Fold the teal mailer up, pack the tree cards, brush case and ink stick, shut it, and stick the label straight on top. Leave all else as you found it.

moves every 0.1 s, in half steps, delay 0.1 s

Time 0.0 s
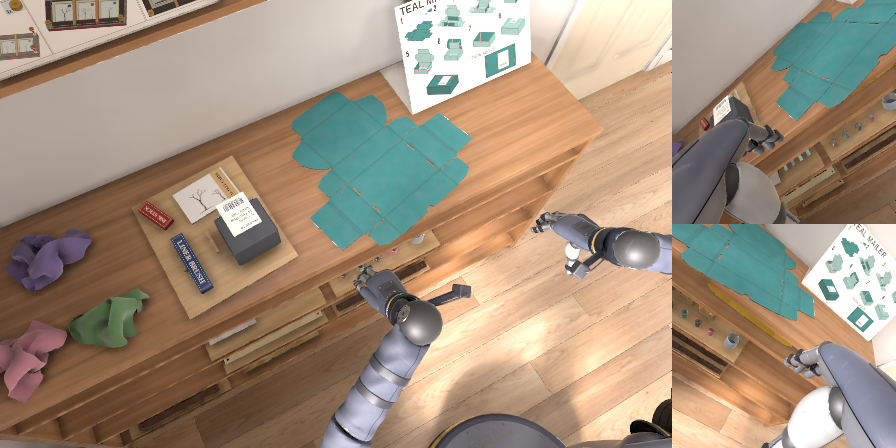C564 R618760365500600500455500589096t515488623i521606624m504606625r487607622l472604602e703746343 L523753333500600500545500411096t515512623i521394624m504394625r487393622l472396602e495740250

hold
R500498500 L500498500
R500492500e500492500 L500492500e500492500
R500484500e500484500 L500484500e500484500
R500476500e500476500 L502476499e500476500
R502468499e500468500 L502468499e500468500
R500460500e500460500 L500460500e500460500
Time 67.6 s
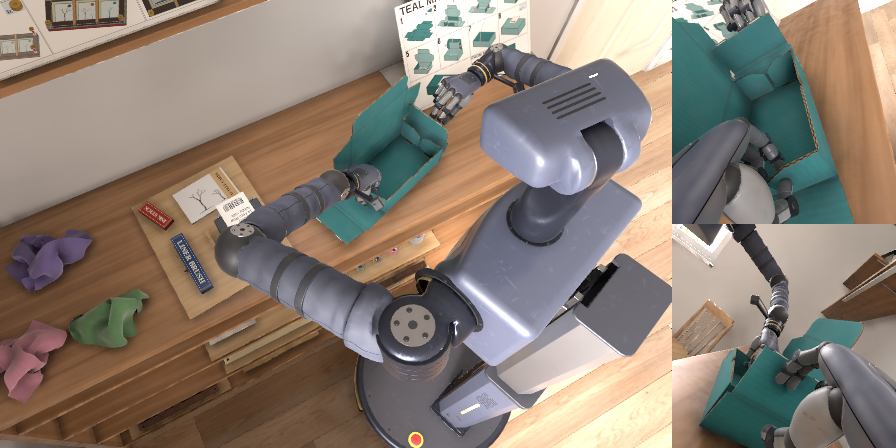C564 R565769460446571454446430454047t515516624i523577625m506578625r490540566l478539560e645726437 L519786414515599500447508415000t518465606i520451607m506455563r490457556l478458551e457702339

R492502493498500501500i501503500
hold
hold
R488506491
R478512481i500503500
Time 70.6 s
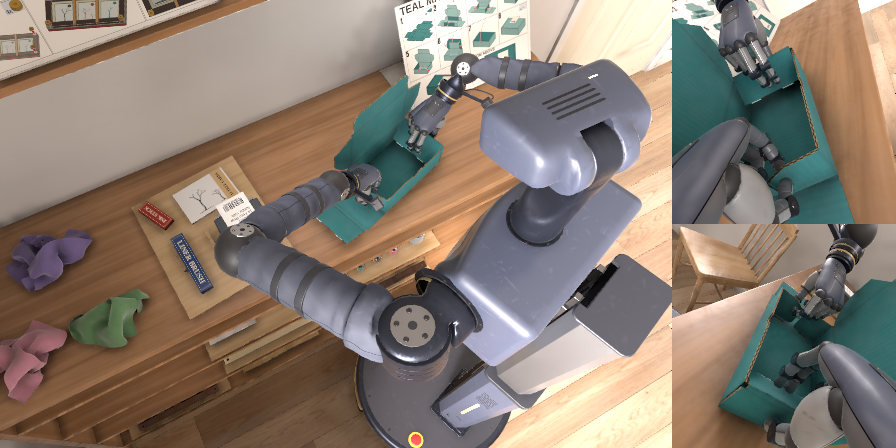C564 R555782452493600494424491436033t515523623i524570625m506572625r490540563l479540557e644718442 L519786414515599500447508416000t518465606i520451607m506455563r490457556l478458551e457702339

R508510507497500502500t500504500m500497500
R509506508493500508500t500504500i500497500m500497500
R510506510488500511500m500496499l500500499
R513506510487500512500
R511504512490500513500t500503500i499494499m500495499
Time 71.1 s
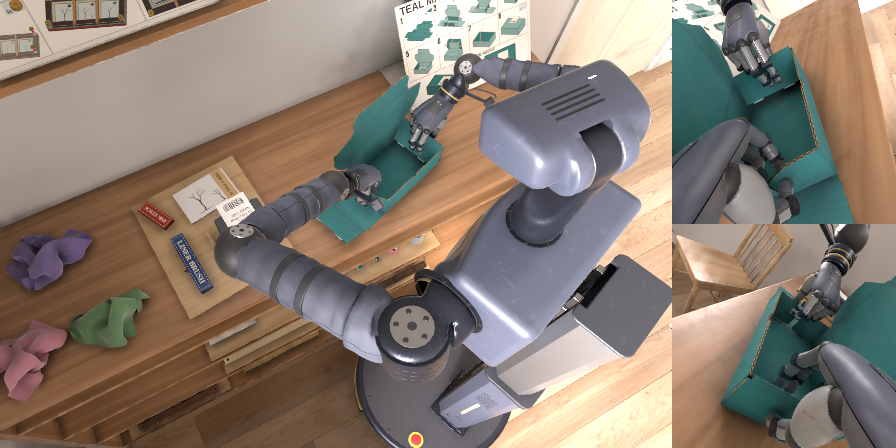C564 R556783452485598487425481436027t515528624i524569626m507571625r490540562l478540556e645719441 L519786414515599500447508415000t519465606i520451607m506455563r490457556l478458551e457702339

R510504510491500512500
R509504508490500510500m500495499
R506504508490500510500t500503499i500495499
R505504506490502510500i500494499m499495499
R505504506492502509500t501503499
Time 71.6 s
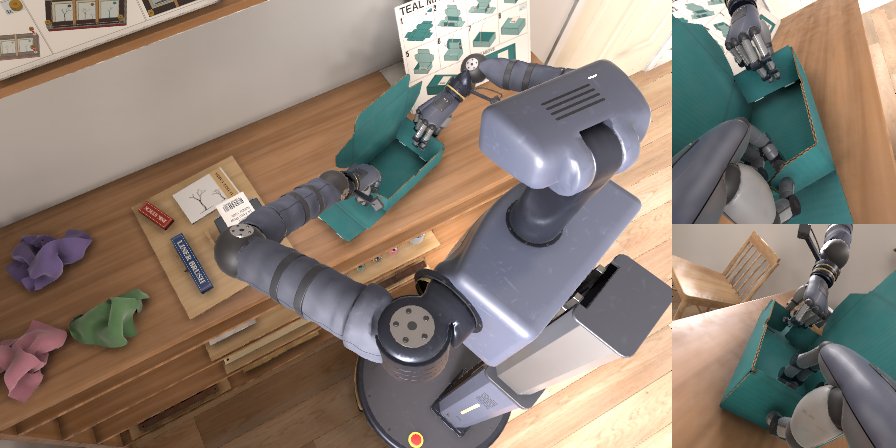C564 R557783453475595480428468439024t515530623i524568625m507569625r490540563l478540556e646721439 L519786414515599500447508415000t519465606i520451606m506455563r490457556l478458551e457702339

Rt501504499i499494499m499494499r500500499
R504504505t501506499i499494499m500494498
Rt501507499i499493499m500494498l501500499 Lt502488495
Rt501508498i499493498m500493497r500500499
R504502505497500500500t501509498i499492498m500492498
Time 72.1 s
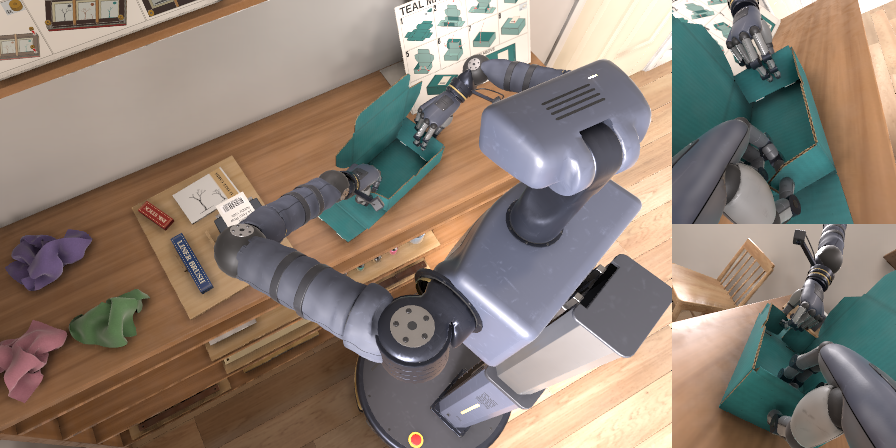C564 R558783453473594478428466439020t515532623i524565626m506567625r490541562l479540556e646722439 L519786414515599500447508415000t519465606i520451606m506455563r490457556l478458551e457702340

R504502505495500504500t501510498i499491498m500492498r500501499l500500499
R504502505493500508500t501511497r500501499
R504502505492500509500t501512496i499490497m500491496r500501498
R502500503490500510500t501513496i499489497m499489496l500500499
R502500503490500510500t502514496i498488497l500501499
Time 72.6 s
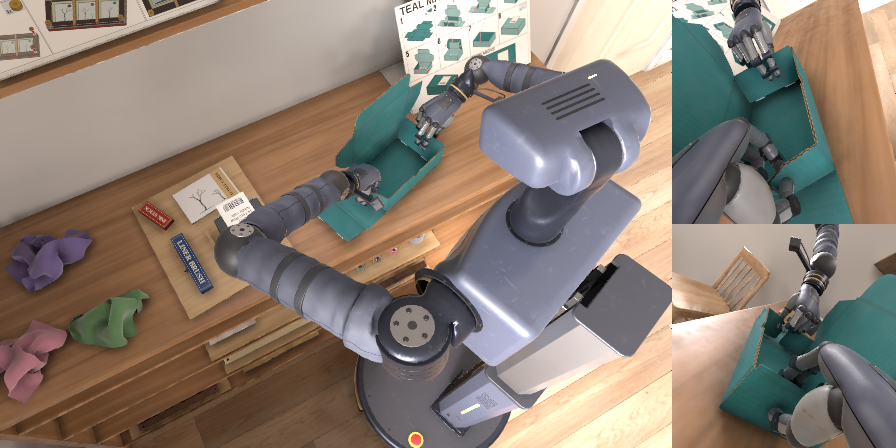C564 R558783454468591473431458441017t515533623i524564626m507566625r490542560l479540555e645724438 L519786414515599500447508415000t519465606i520451606m506455563r490457556l478458551e457702340

R501498504492500509500t502515495i498488496m499488495
R501498504495500506500t502516495i498488496r500500499
Rt502517494i498487495m500487494l500500499
hold
Rt502519493i498486495m499486494r500500499
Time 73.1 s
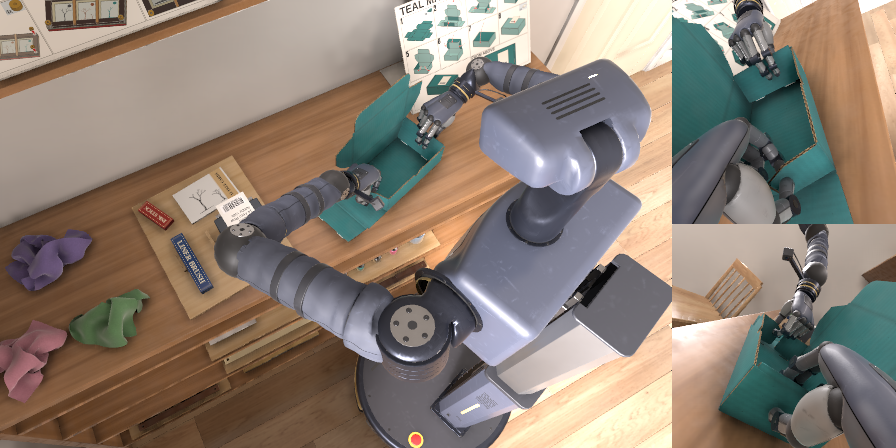C564 R558783454465588470433453443016t515534623i523564626m507565626r490542559l478541553e645726438 L519786414515599500447508415000t519465606i520451606m506455563r490457556l478458551e457702340

hold
R497500500507500492500t503521492i498485495m499485493r499501498l501501499
R495500496517500480500e508470514
R494498495522500473500l500501499
R494500495522500473500t503520492i498487495m500488494l500500499
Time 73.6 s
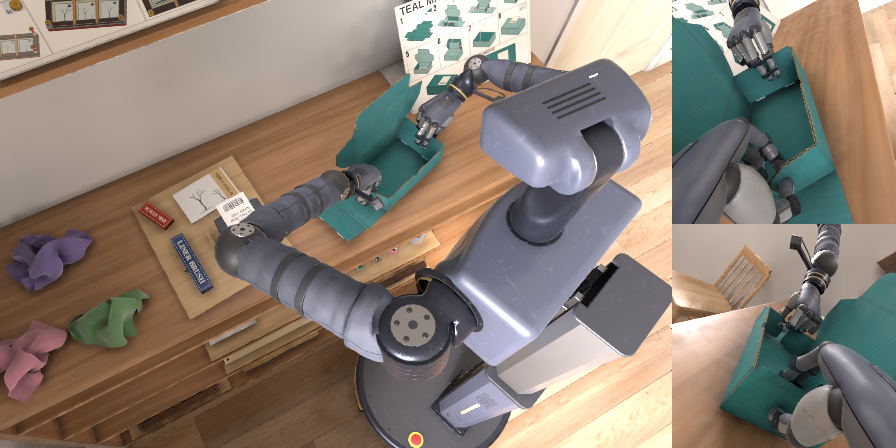C564 R558783454476595480428469438014t515533623i523562625m506563625r490543557l478542552e646721440 L520786414515599500447508415000t519465606i520451606m506455563r490457556l478458551e457702340

R495500496520502477500t503519493i499489496m500489496r500500499
R496500498516502481500t503518494i499491497m500491497
R496502498514500482500t503519493m499492497 Lt501488495i503513490
R496502498514500485500i499493498m499493498
R497502500510500490500t502518494i499494498m499495498
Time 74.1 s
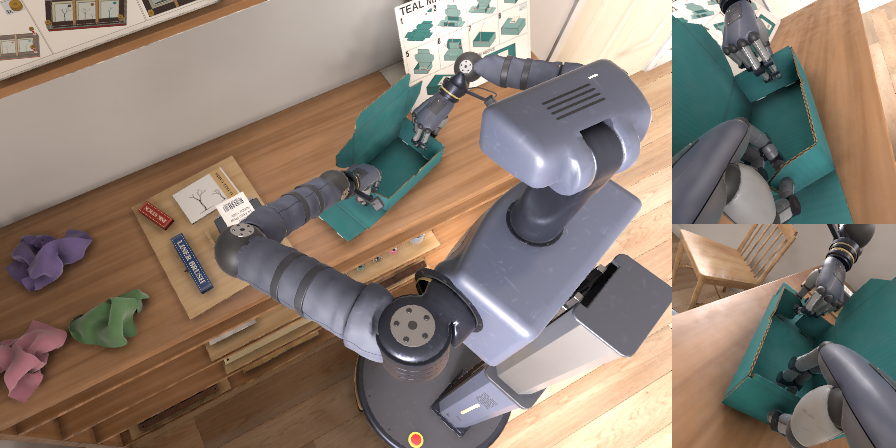C564 R557783453494600495424492436013t515532624i524559624m506561623r490543556l478542551e645717442 L519786414515599500447508415000t519465607i520451606m506455563r490457556l478458551e457702340

Rt502517494i499495499
Ri499496499m500496499
hold
Rt502518494i499495498
R501502502497500502500t503527489i498490497m500491497
R501502502492500509500t503528488i498489496m500490496
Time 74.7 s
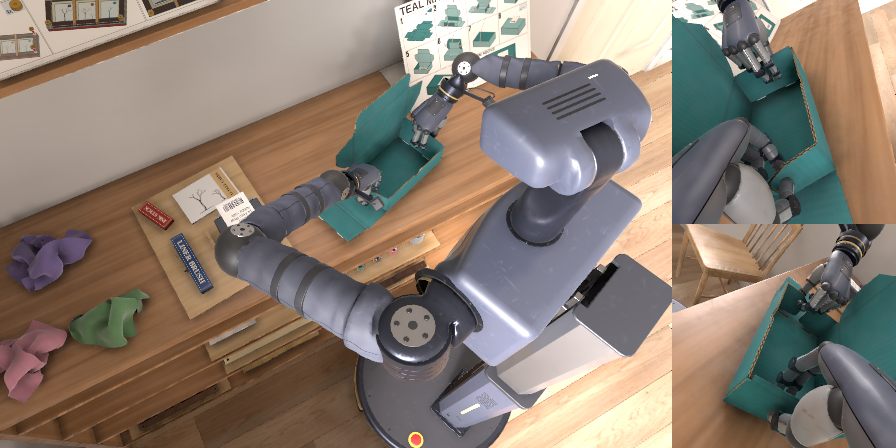C564 R557783453494600496424493436013t515533624i523560624m506561624r490543556l478542551e645717442 L520786414515599500447508415000t519465607i520451607m506455563r490457556l478458551e457702340

R501500502488500511500t503529487i498488496m499488496
R501500502488500511500i498487496
R501500502490500513500
R501500502490500513500
R500500503491500512500
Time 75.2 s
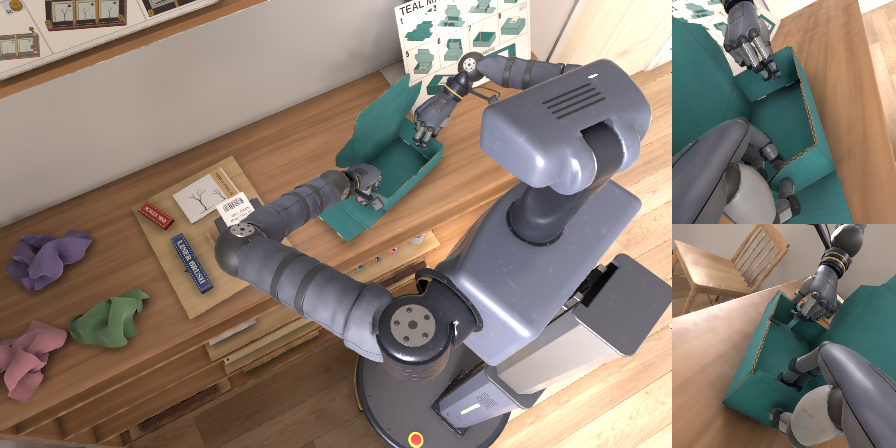C564 R558783454483597486426478437011t514534623i523560625m506561625r490543556l478542551e646719441 L520786414515599500447508415000t519465607i520451607m506455563r490457556l478458551e457702339

R500500503491500512500
R500498503490500513500
R500498503490500513500t504527488i498486494m500486493
R501500502488500511500
R501500502488500511500t504526489i498485494
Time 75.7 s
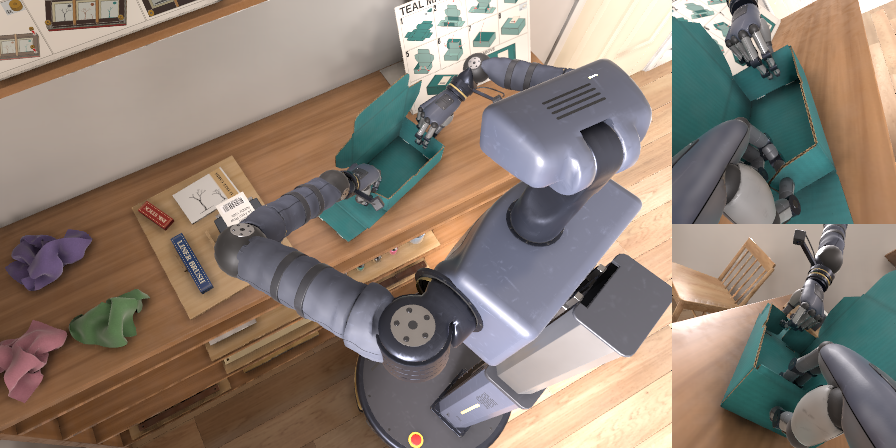C564 R558782454472593477429464440011t514535623i523561626m506562626r490543556l478542551e646722439 L519786414515599500447508415000t519465607i520451607m506455563r490457556l478458551e457702339

R501498502492500509500
Lt500488495
R498500501
hold
Rt503521492i498487495m499487494
R497500500505500494500t501509497i499494498m499494497e502486506
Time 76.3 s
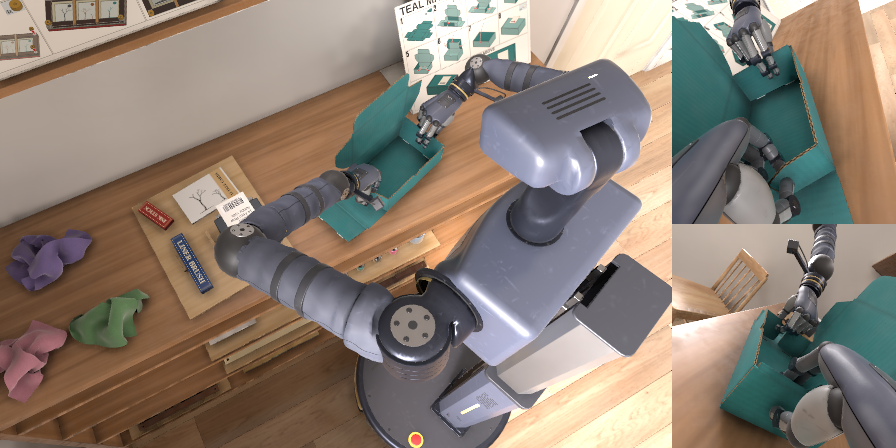C564 R558782454469592474430460441011t515536623i523561626m507563626r490543556l478542551e646723439 L519786414515599500447508415000t519465607i520451607m506455563r490457556l478458551e457702339

R495502496512500486500t500501500i500499500m500499500
R495502496516500481500t500501500m500499500
R495504496517500480500i500499500
R495504496517500480500
R495502496514500482500
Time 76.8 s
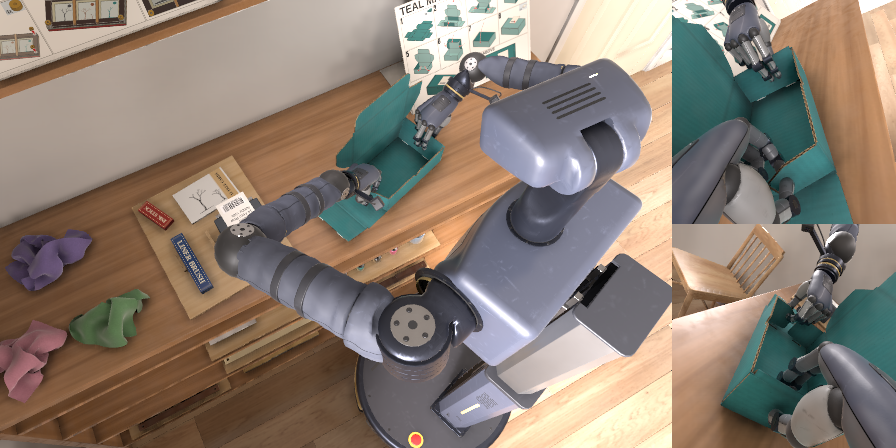C564 R558783454485598487425481436016t514532624i523562626m507563626r490543556l478542551e646718441 L519786414515599500447508415000t519465607i520451607m506455563r490457556l478458551e457702340

R496502498514500485500t501501500i500497499m500497499r500498505l500498504
R496502498514500485500t501504499i500495498m500496498r500498509l501498508
R497502500509500488500t501508498i500494498m499494497r500499505l501499505
Rt501510498r500501499l501501499
Rt501512497i499494499r500500497l501501498
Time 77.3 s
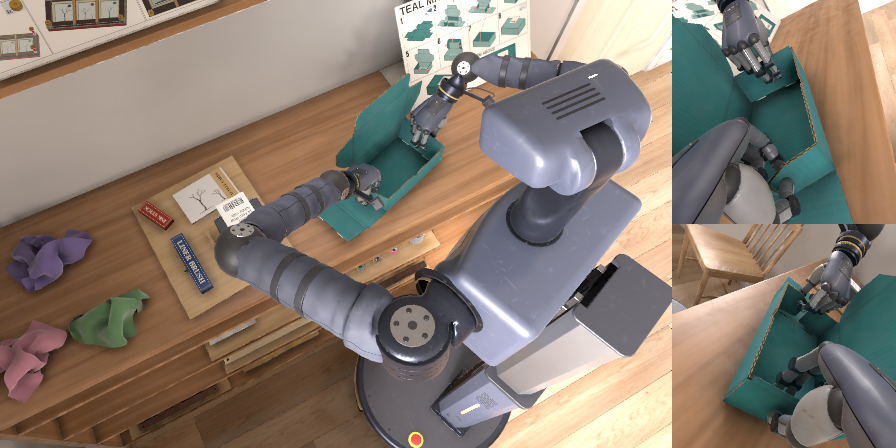C564 R557783453496600496424495435014t515531624i524560625m506562625r490541562l479540557e645717443 L519786414515599500447508415000t519465607i520451607m506455563r490457556l478458551e457702340

Rt501512497m500495499r500500497l501501498
Ri499494498r500501497l500500498
R500502500498500504500t502520493i498490496m500490496r500501497
R501502502492500509500t504529487i497485494m499486493l500500498
R502502503488500511500t504530487r500501498l500501498
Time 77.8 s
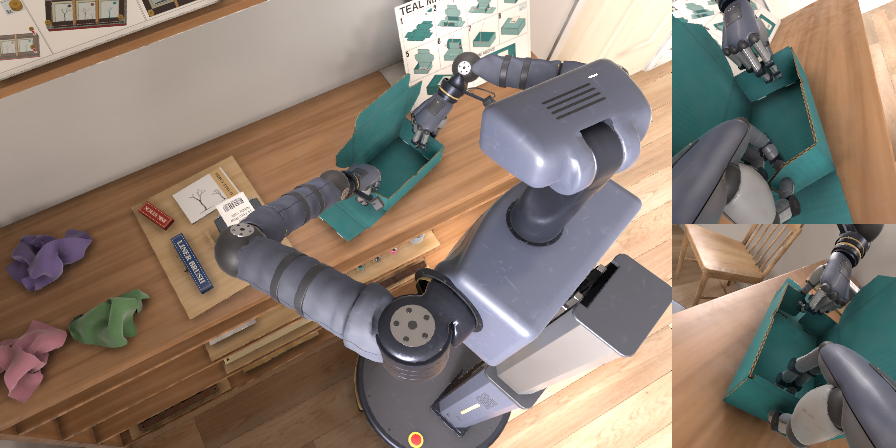C564 R558783453493600494424491436011t514533624i523559625m506561625r490542558l478541553e645717442 L519786414515599500447508415000t519465607i520451607m506455563r490457556l478458551e457702340

R501500502490500513500i498485494m499486493
R501498502490500513500i498484494 Lt499488494
R500498503490500513500r500501499
R500500503490500513500
R501498502490500513500
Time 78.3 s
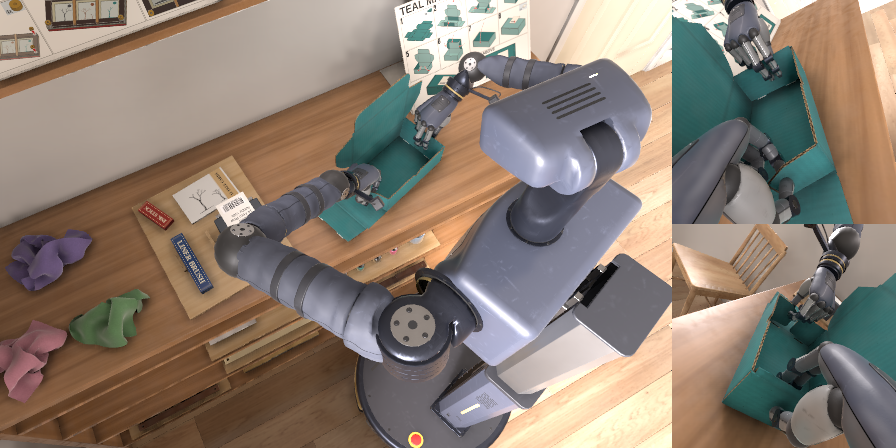C564 R558783454481597484426476437010t515536623i525559626m506561626r490543556l478542551e646719441 L519786414515599500447508415000t519465607i520451607m506455563r490457556l478458551e457702339

R501498502490500513500
R500498503488500514500
R500498503488500514500
R501498502490500513500t504525489i496482493m499484492l500500499
R501500502492500509500
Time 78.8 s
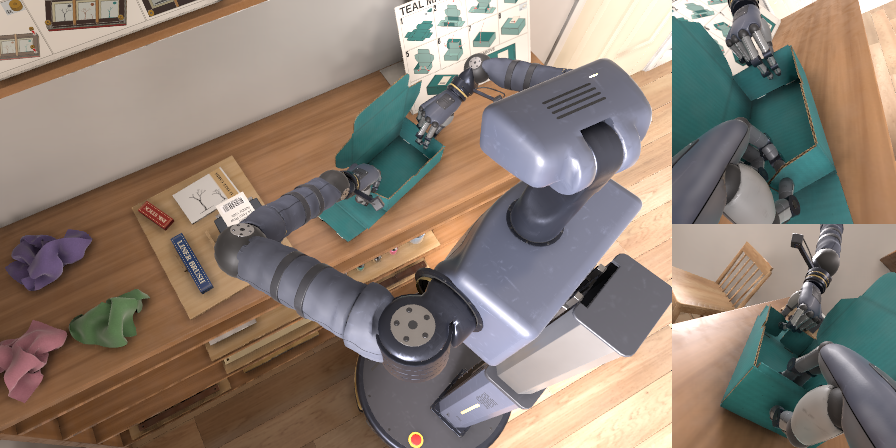C564 R558782454470592476430462440010t515536623i525560626m507562626r490543556l478542551e646722439 L519786414515599500447508415000t519465607i520451607m506455563r490457556l478458551e457702339

Re498500501
R498500501
hold
Rt503522491i496484493m499485492
R497500500502500496500t501510497i498492497m499493497
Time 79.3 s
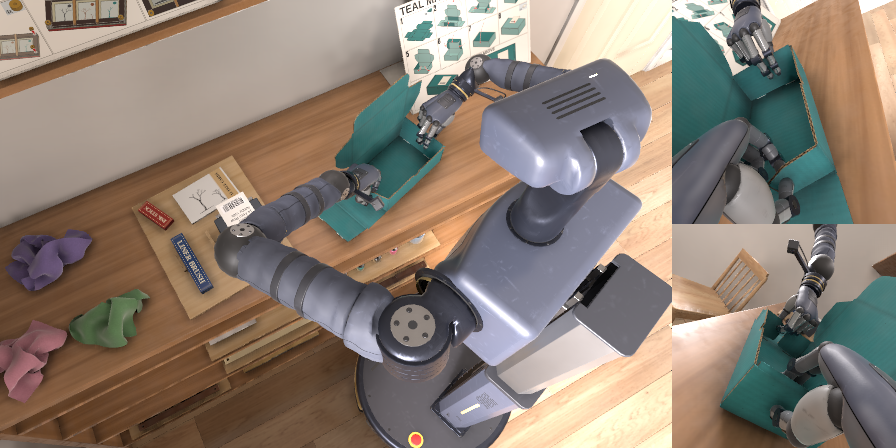C564 R558782454469592474430460441010t515537622i525560626m507562626r490543556l478542551e646722439 L519786414515599500447508415000t519465607i520451607m506455563r490457556l478458551e457702339

R496504498509500488500t500499500i500501500m500501500
R495504496514500485500
R495506496514500482500
R496508498510500487500
R497512500t500501500i499496499m499497499r500499503l500499502
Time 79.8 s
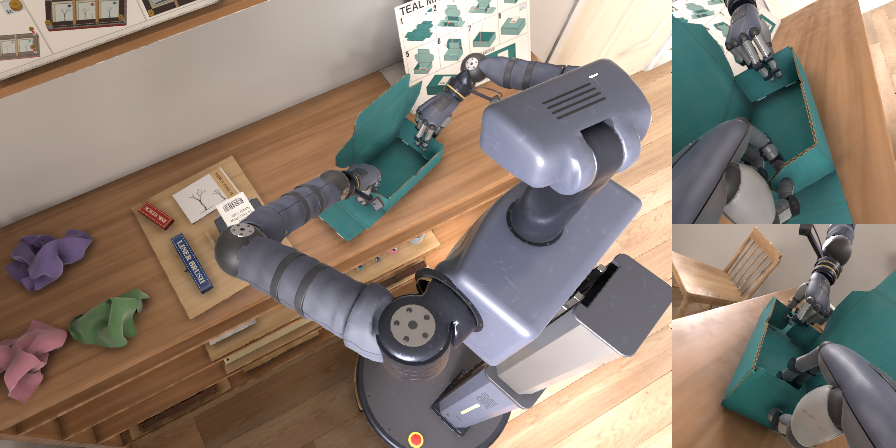C564 R558783454481597484426475437015t515533623i525562627m507564627r490543556l478541550e646719441 L519786414515599500447508415000t519465607i520451607m506455563r490457556l478458551e457702340

R499514498i498494498m499495498r500497510l501498509
R500516500t501505499i498492497m499493497r500498507l501498506
R500518500t501509498i498492498r500500502l501500501
Rt501510497i499493498r500501498
Rm500495498r500501498
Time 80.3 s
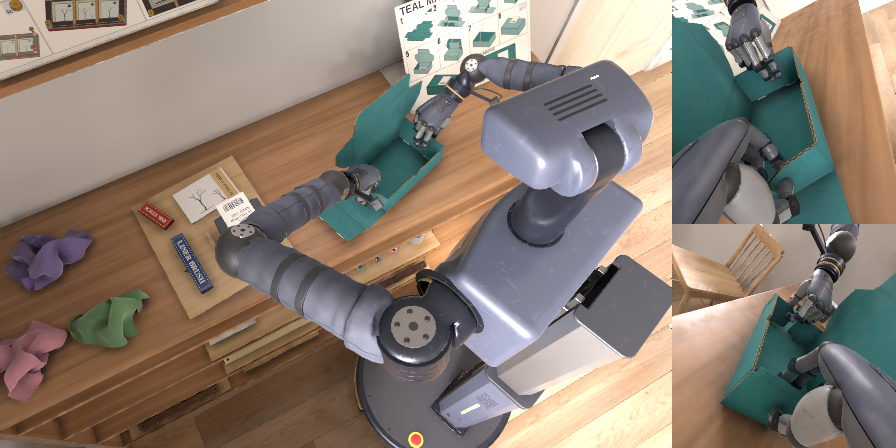C564 R557783454480597485426475437013t515533623i524559626m506561625r490542559l479540555e646719441 L519786414515599500447508415000t519465607i520451607m506455563r490457556l478458551e457702340

Rt501508498i499495498r500501498l501501498
Rt501510498l500501498
R503518500496500498500t502519494i498491497m499492497
R503516500496500501500t503529488i498486495m499488494
R503516500494500502500l500500499
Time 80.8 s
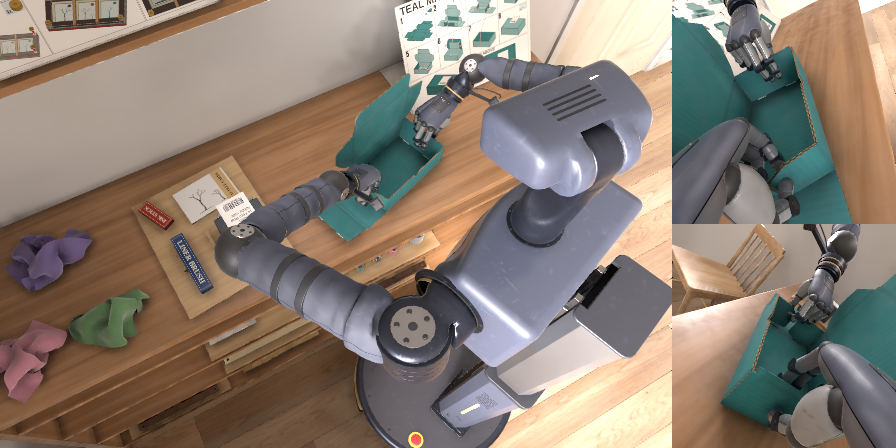C564 R557783454480597485427475437011t515533623i524558625m506560625r490544558l478541553e646719441 L519786414515599500447508415000t519465607i520451607m506455563r490457556l478458551e457702340

R501516502492502503500r500499499
R501516502492502503500m499489495l500501499
Rl500501499
R503514500492500503500
hold
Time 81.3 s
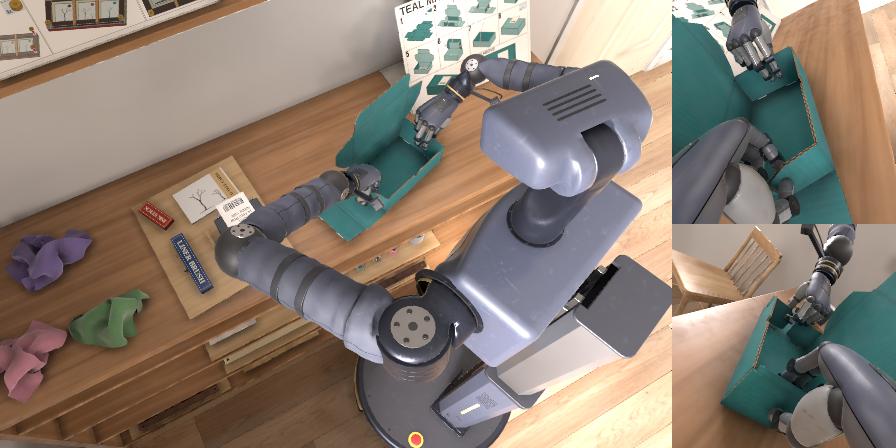C564 R558783454477596483428471437010t515534623i525558625m506559625r490544558l478542551e646720440 L519786414515599500447508415000t519465607i520451607m506455563r490457556l478458551e457702340

R501514502494502502500
hold
Lt498488494
hold
hold
R500512500498500494500
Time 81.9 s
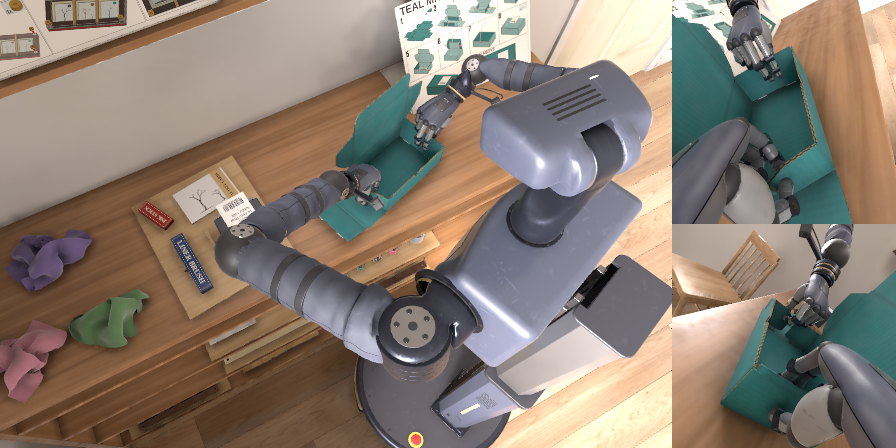C564 R558783454476595482428470438010t515534623i525558625m506560625r490544558l478542551e646720440 L519786414515599500447508415000t518465607i520451607m506455563r490457556l478458551e457702340

R499510498503500490500
R498506497506502488500
R498504497506502485500
R499502498501500492500
R502502499495500504500t502527488r500500499
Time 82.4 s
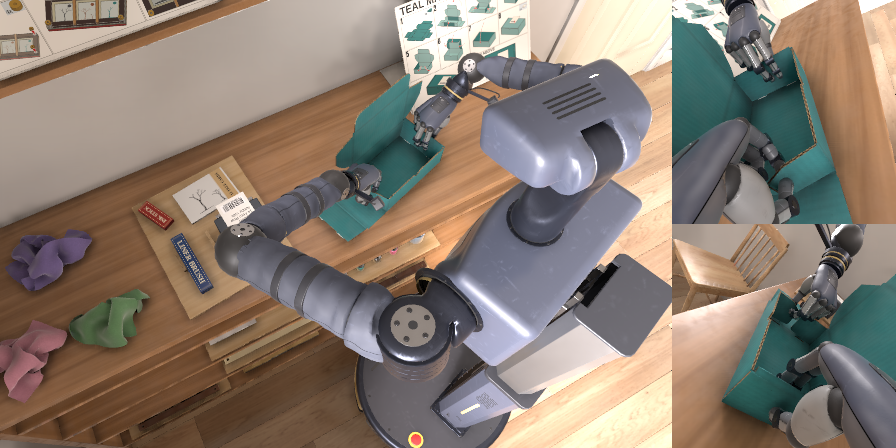C564 R558783454485598488425481436009t515535623i525558625m506559625r490543556l478542551e646718441 L520786414515599500447508415000t518465607i520451607m506455563r490457556l478458551e457702340

R503502500488500511500
R502500503487500512500
R502500503487500512500
R502500503487502512500
R502500503490502510500
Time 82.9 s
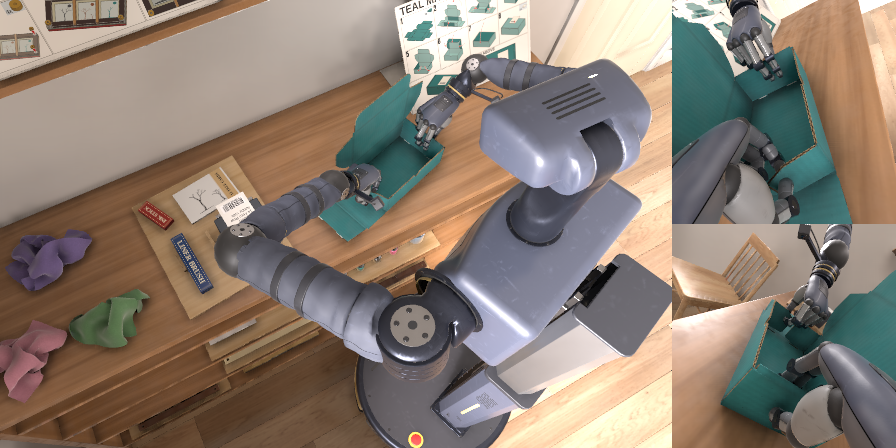C564 R558783454475594479428467439009t514534623i525558625m506560625r490544556l478542551e646721440 L519786414515599500447508415000t518465607i520451607m506455563r490457556l478458551e457702339

R500500503
hold
hold
R497498500504500495500t502524490i497488495m500490495e500486507
R496498498509500488500t501512496i498495498m500495498r500500499
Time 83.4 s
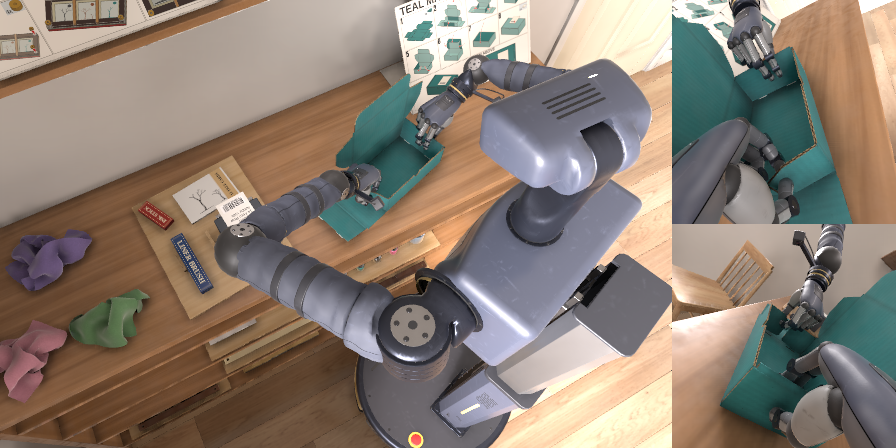C564 R558783454474594479428467439009t514535623i525558626m506560626r490544556l478542551e646720440 L520786414515599500447507415000t518465607i520451607m506455563r490457556l478458551e457702339

R496498498511500484500t500499500i500501500m500501500r500500501
R495500496512500483500t500499500r500500501
R495500496512500483500
R496500498512500483500
R496500498512500483500
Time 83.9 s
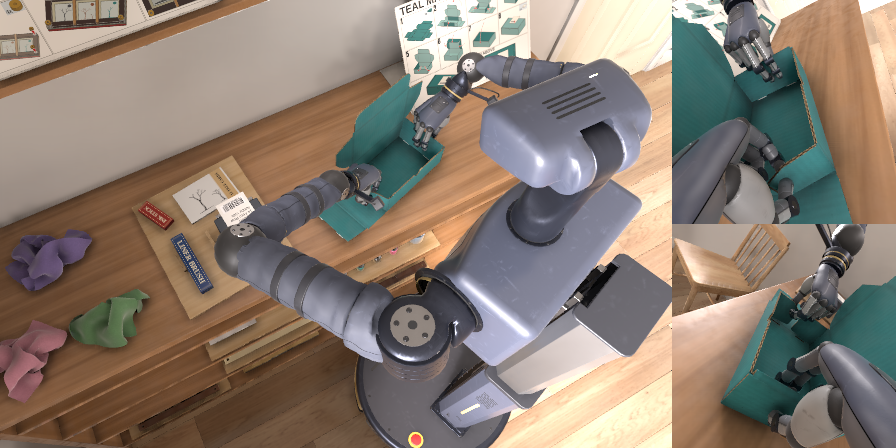C564 R557783453489599490425485436015t514531624i525560626m506561626r490543557l478542551e645717442 L520786414515599500447508415000t518465607i520451607m506455563r490457556l478458551e457702340

R496500498514500485500
Rt500503499
R500502500503500498500t501502500i498497499m500497499r500497509l501497508
Rt501506499i498495498m500495498r500497507l501497506
Rt502507498i498494498r500499502l501499502
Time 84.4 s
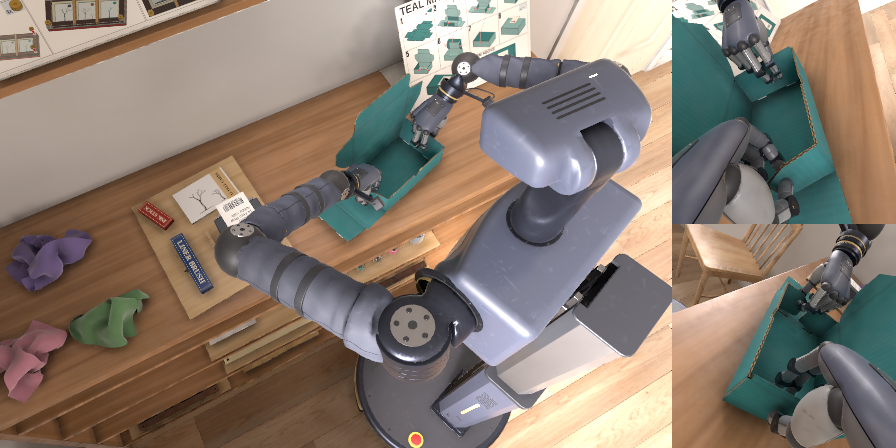C564 R557783453495600497424494435014t514531624i524559625m506561625r490541563l479539557e645716443 L520786414515599500447508415000t518465607i520451607m506455563r490457556l478458551e457702340

Rt502511497i499494498m500495498
R501500502495500504500t503520494i498490497m499491496
R502500503490500510500t504528489i497485495m499486494r500500497l500501498
R502500503490500513500i497485494m499486493l500501498
R501500502490500513500t504527489i497484494m499485493r500501497l500501498
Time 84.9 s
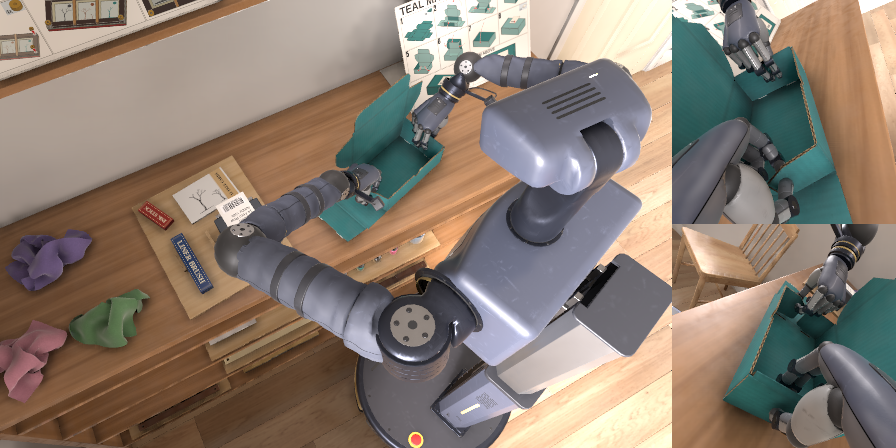C564 R558783453490599492424487436008t514535623i523557625m507559625r490541559l478541553e646716442 L520786414515599500447508415000t518465607i520451607m506455563r490457556l478458551e457702339

R501498502488500511500l500501498
R500498503488500511500r499501498
R500500503490500513500i498484493r499501498
R500500503488500514500
R500498503488500514500
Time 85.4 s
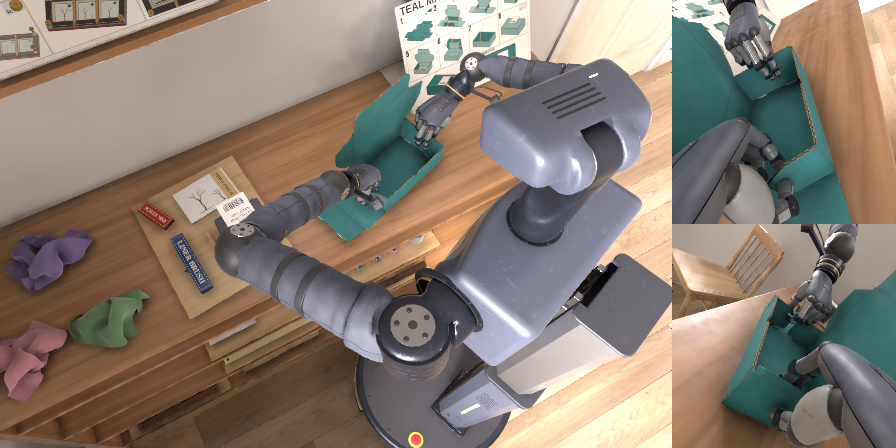C564 R558782454479596482427472438008t514536623i524558626m507559626r490543556l478542551e646719441 L519786414515599500447508415000t518465607i520451607m506455563r490457556l478458551e457702339

R502498503490500513500
R502498503490500513500
R501500502490500513500t503524490m499484491
R500500503492500509500
hold
